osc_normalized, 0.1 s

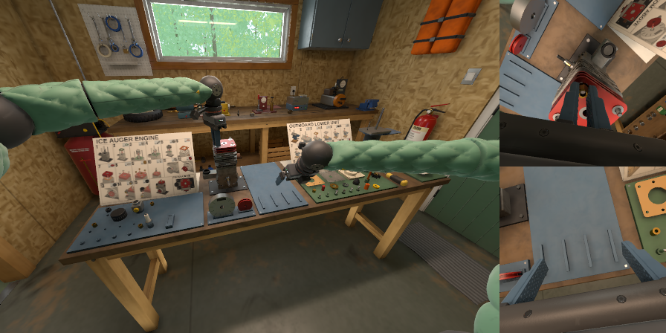R 648 -337 126, 57 0 -82, -1 -100 0, 106. L 827 -64 247, 0 0 -100, 92 38 0, 12. Base. Camera 150 -28 518, 83 -22 -50, -26 -97 0

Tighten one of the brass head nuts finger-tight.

[0.000, 0.000, 0.000, 0.000, 0.000, 0.000, -0.92, -0.002, -0.001, -0.001, 0.000, 0.000, -0.334, 0.89, 0.000, 0.000, 0.000]
